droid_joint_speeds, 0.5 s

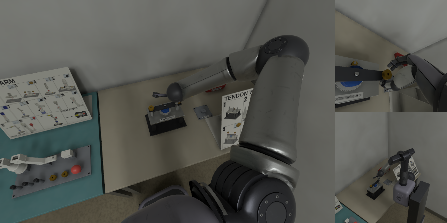R joints 122 46 28 115 53 62 -55, 488 -253 172, 2 -1 -100, 72 -70 2, 38, tips 13 14 104, 20 65 105, 5 65 105, -8 34 55. Torso joints 844. Base. Head -24 57. Camera 114 -30 743, 49 -22 -84, -41 -91 0

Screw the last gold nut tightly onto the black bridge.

[0.07, 0.11, -0.07, 0.00, -0.07, -0.25, -0.32, 0.52, 0.000, 0.000, 0.000, 0.000, 0.000, 0.000, 0.000, 0.000, 0.000, 0.000, 0.000, 0.000, 0.001, 0.000, 0.000, 0.000, 0.00, 0.00]
